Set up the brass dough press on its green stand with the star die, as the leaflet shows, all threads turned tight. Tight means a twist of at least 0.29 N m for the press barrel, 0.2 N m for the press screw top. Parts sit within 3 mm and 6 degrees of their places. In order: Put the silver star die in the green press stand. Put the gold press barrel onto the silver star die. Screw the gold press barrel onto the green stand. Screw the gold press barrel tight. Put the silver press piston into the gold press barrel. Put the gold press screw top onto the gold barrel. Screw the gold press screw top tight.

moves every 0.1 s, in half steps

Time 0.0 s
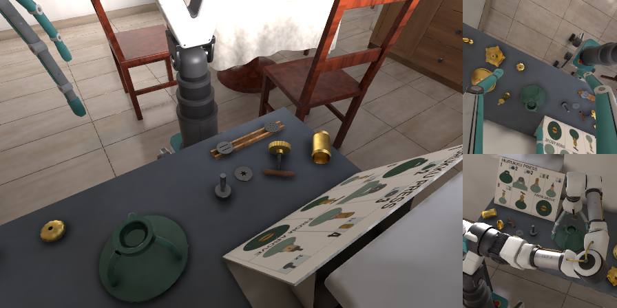C548 R426558336500600500589500546175t500404700i583548700m417548700e351502380

R502498504
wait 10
R501500502
R501508502501498497500
R501516502504494494500
R501526502505490491500e483558492
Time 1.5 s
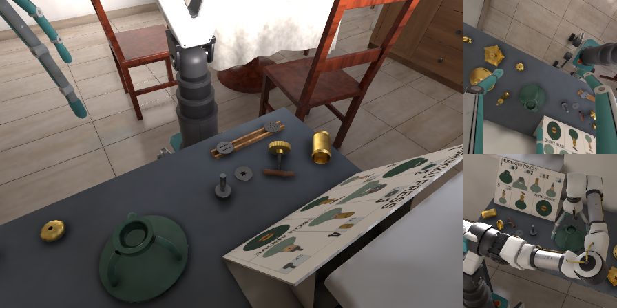C548 R426559336501600501588499547175t500404700i583548700m417548700e350504379

R504534500506488489500e483572488
R512542501505484487500e486582484
R521550502506480484500e492592477
R535554504508474483500e498602468
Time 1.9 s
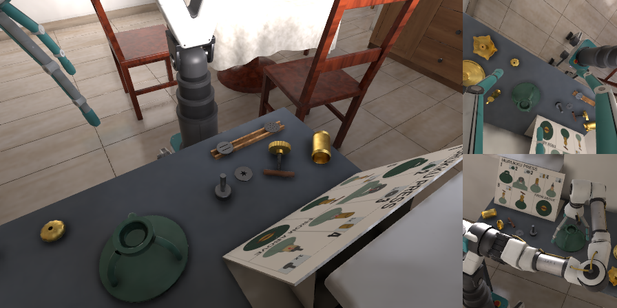C548 R428567336509599505583489555175t500404700i583548700m417548700e348517377

R548558504508470483500e510606456
R565558508506464484500
R581558509503458483500e539598440
R594552514501452484500e549580438
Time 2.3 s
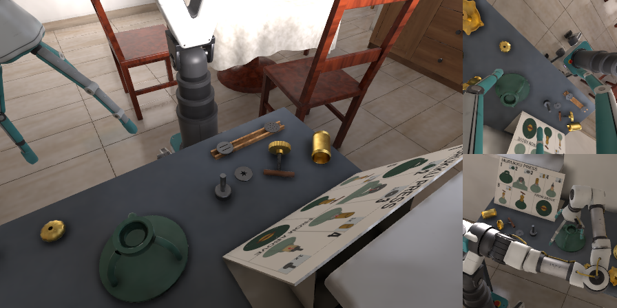C548 R438578337518598512567478571175t500404700i583548700m417548700e352538367

R605546518500446485500e561562432
R615538524497442488500e574556426
R620532526493438490500e588546422
R621524533490436493500e596530421
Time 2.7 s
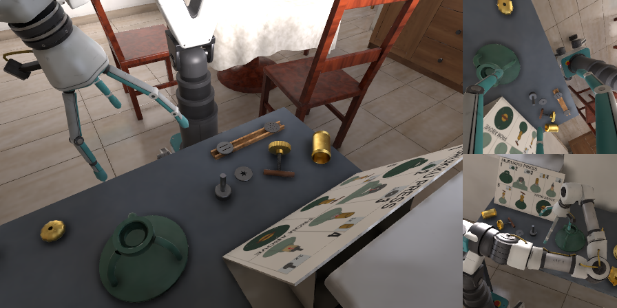C548 R458586341520596518538475589175t500404700i583548700m417548700e366550353

R616518537488436497500e601516423
R610512538485438500500e605500428
R599504538481440502500e602486435
R588502539480442505500e599476443
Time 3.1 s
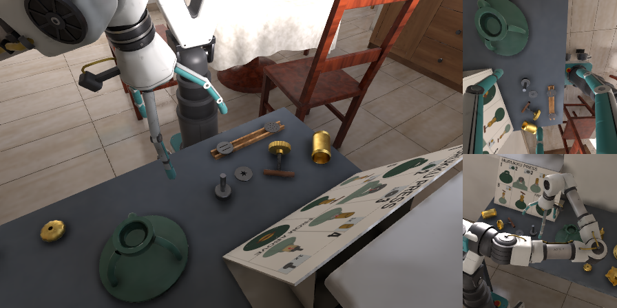C548 R475589346514597517505482598175t500404700i583548700m417548700e386551339

R576500536481448507500e593468453
R564500530481452507500e584464463
R553498524481458507500e571462472
R542498520484464507500e561466479
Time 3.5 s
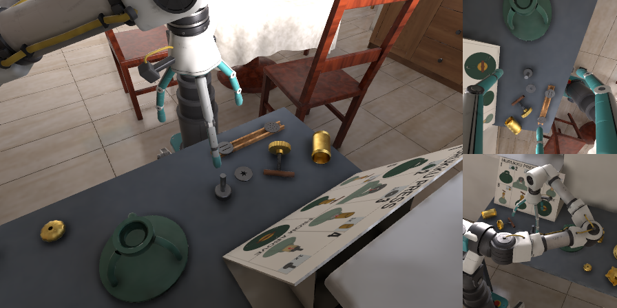C548 R489589351505600508471494595175t500404700i583548700m417548700e403545330

R532498516485472507500e548470485
R523498512489480505500e535476490
R513498509493488503500e520484495
R508496507496494502500
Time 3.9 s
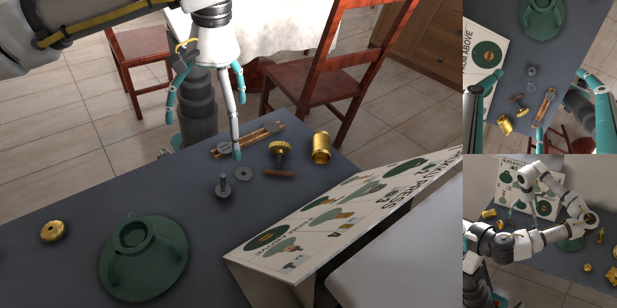C548 R493590352501600501458499591175t500404700i583548700m417548700e411540328

hold
hold
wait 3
R500496504
hold
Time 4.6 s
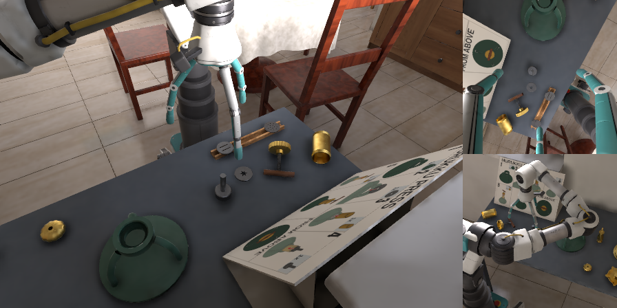C548 R493589353500600500457500590175t500404700i583548700m417548700e412539328

hold
hold
R509514505t500501500i499499500m501499500e498496501
R519534507t500507500i494497500m506497500e502492499
R527556510t500512500i490494500m510494500e508504498
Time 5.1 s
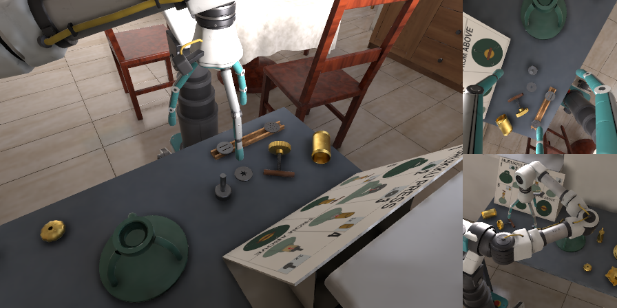C548 R494592353500600500457500590174t500406700i581547700m419547700e412538328

R530570513t500511500i490495500m510495500
R533584515497500499500t500511500i491495500m509495500
R536592516t500511500i490495500m509495500
R539596517t500511500i491494500m509494500
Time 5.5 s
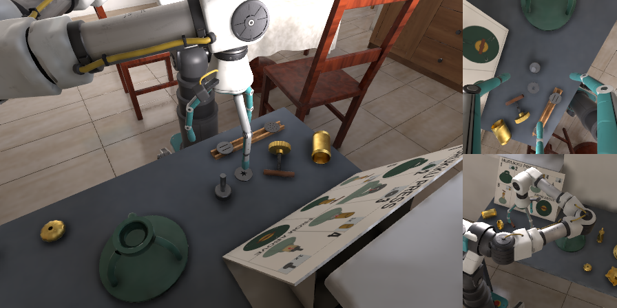C548 R500606355500600500457500590143t500422700i568539700m432539700e417544327

R539596517t500511500i491494500m509494500
R538596516t500511500i491494500m509494500
R535596515497500499500t500511500i490495500m510495500
R530590513t500511500i490495500m510495500
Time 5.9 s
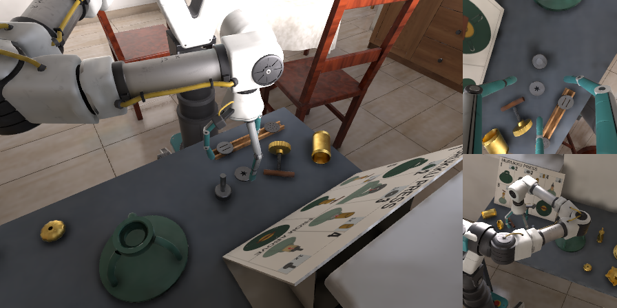C548 R507623357500600499457501590115t500437700i556532700m444532700e424553328

R525582511t500511500i490495500m510495500
R517566508t500511500i490494500m510494500
R510552507499500498500t500512500i490494500m510494500
R504530505t500512494i490494498m510494499
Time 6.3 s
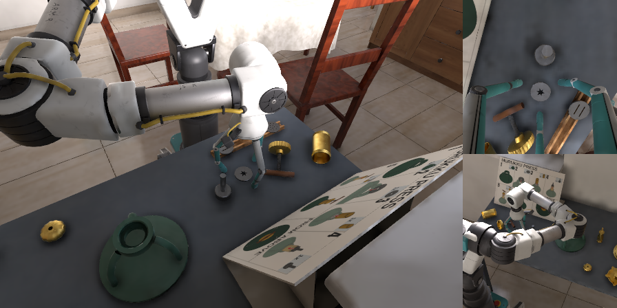C548 R510636358500600499457501590086t500452700i543525700m457525700e427560329

Rt500512483i490494487m510494488
Rt500512473i489494482m510494482
Rt500504487i495497487m506497487
Rt500503489i497498487m503498487
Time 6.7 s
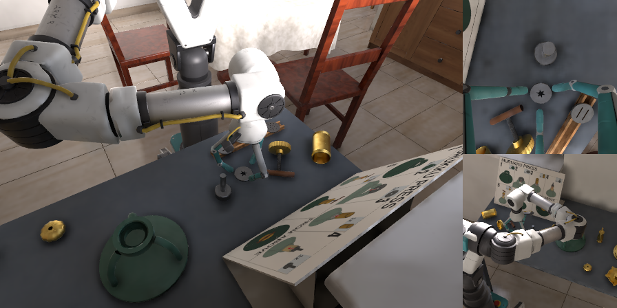C548 R510639358501600499456501590057t500467677i531517685m469518685e426561329

Rt500501500i499500500m501499500
Rt500505497i496498500m505497500
Rt500501500i500500499m500500499
Rt500502498i496498496m504498496
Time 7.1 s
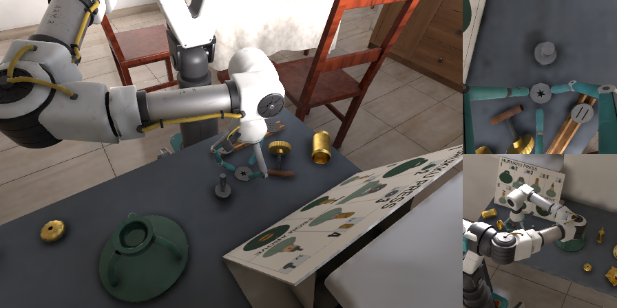C548 R510638358501600498457502590050t500470674i528516681m472516682e426561329

Rt500504497i494496495m506497495
Rt500498498i501500495m499501495
R501500502t500498500i502501500m498501500
R499512503t500496500i504503496m496502496
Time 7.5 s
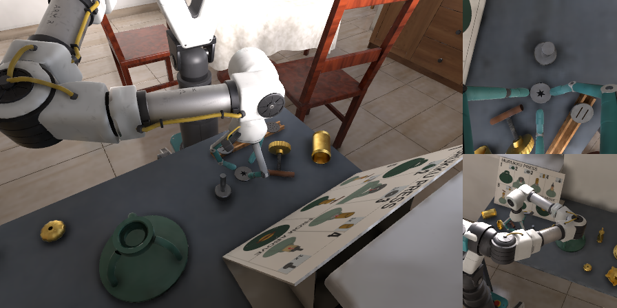C548 R510638358501600498457502590048t500469672i526515674m473515675e426561329

R497526503
R497534503e493510503
R498532501
R501520502
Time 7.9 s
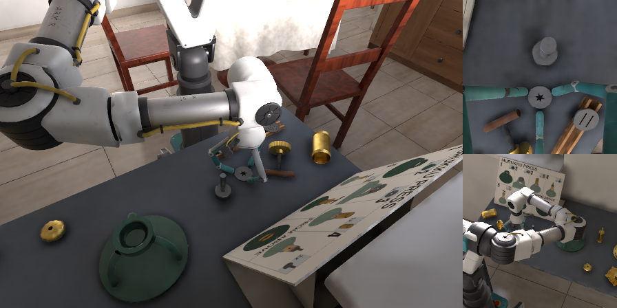C548 R510643359501600498456502590051t500468671i527516671m472516672e426563330

hold
hold
R501504502
R501506502i500500501
hold
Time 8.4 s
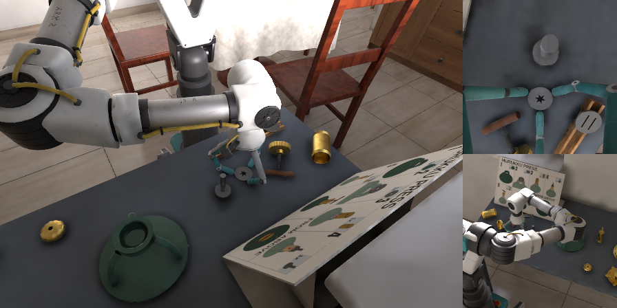C548 R510644358501600498457502590051t500468671i528516671m473516671e426563330

Rt500500501
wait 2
Rt500505497i495497497m504498497
hold
R499506503500500500500t500504497
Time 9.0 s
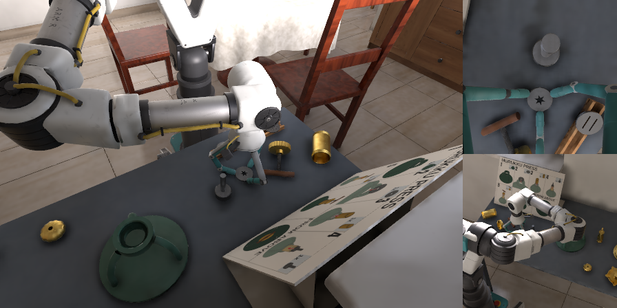C548 R510645358501600498457502590044t500472668i524514668m476515668e426563330

Rt500500499i500499499m501499499
Rt500502498i497498498m503498498
Rt500504498i495497498m505497498
hold
R501496502
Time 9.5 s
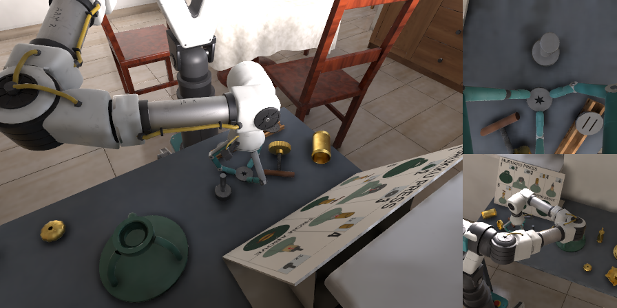C548 R510645359501600498457502590041t500474666i524513667m476514667e426563330

R501496502m505497498
R501494502
Rt500503499i495497498
R501492502t500505498i494497497m506497497
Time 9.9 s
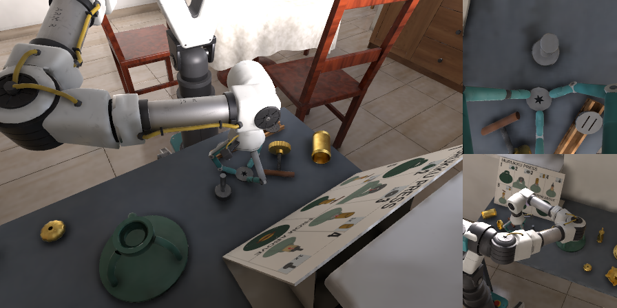C548 R510645358501600498457502590040t500474667i523513667m477513667e426563330

R501492502i493496497m507496497
R501488502t500506498
R499486503
R499480503t500506497
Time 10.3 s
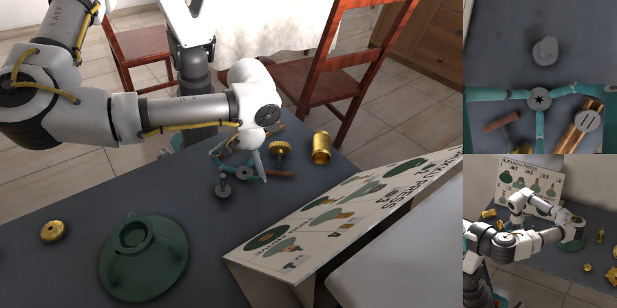C548 R510643358501600498457502590040t500474667i523513667m477513667e426562330

R499476503
R501470502
R501456502
R501434502
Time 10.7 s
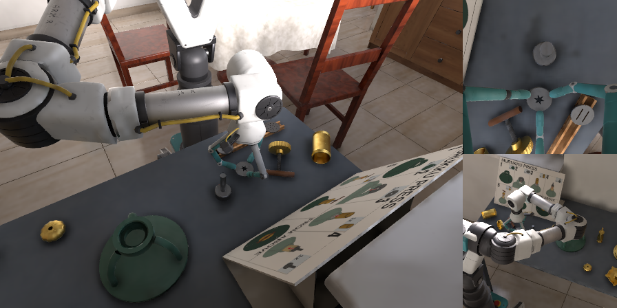C548 R510638358501600498457502590040t500474666i523513667m477513667e426560329

R493414494
R477402480
R458404457
R439420438
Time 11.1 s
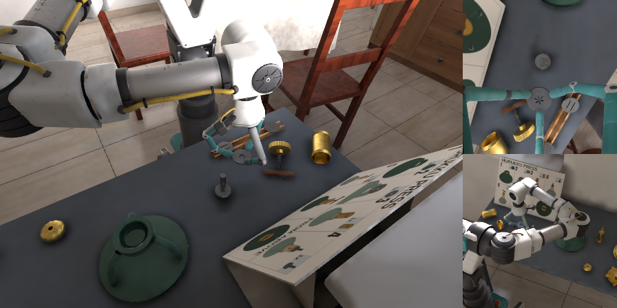C548 R506623355501600498457502590040t500474666i523513667m477513667e421553328

R426442424
R418460417
R414474414e392472523
R413482412e394474529
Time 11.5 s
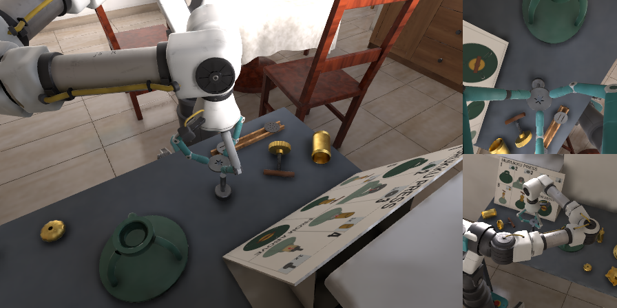C548 R492615341501600499456502590040t500474666i523513667m477513667e403547330

R413486410
R411490411
R413490410
R411492411498500501500
